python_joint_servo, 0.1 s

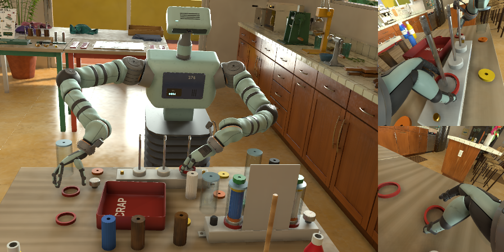R joints 81 74 -86 92 67 -85 173, 633 -425 836, 50 6 -87, 11 -99 0, 71, tips 13 -3 104, 17 78 107, 3 82 105. L joints 76 33 -52 73 112 -67 24, 580 -25 867, -36 -34 -87, -69 73 0, 35, tips 14 -7 105, 13 -71 106, 5 -38 53. Torso joints 174. Base. Camera 1814 -223 1518, -92 14 -37, 13 99 7
right.servo_j([1.421, 1.291, -1.501, 1.610, 1.173, -1.480, 3.020])
right.gripper.move(0.071)
right.move_thumb(0.013, -0.003, 0.104)
right.move_index(0.017, 0.078, 0.107)
right.move_middle(0.003, 0.082, 0.105)
left.servo_j([1.331, 0.584, -0.909, 1.276, 1.958, -1.174, 0.425])
left.gripper.move(0.035)
left.move_thumb(0.014, -0.007, 0.105)
left.move_index(0.013, -0.071, 0.106)
left.move_middle(0.005, -0.038, 0.053)
torso.move(0.174)
base.move(0.000, 0.000, 0.000)

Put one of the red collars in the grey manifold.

right.move_thumb(0.013, -0.003, 0.105)
right.move_index(0.017, 0.082, 0.105)
right.move_middle(0.004, 0.083, 0.105)
left.servo_j([1.325, 0.580, -0.909, 1.272, 1.954, -1.170, 0.418])
left.gripper.move(0.020)
left.move_thumb(0.015, -0.032, 0.101)
left.move_index(0.015, -0.046, 0.101)
left.move_middle(0.005, -0.037, 0.053)
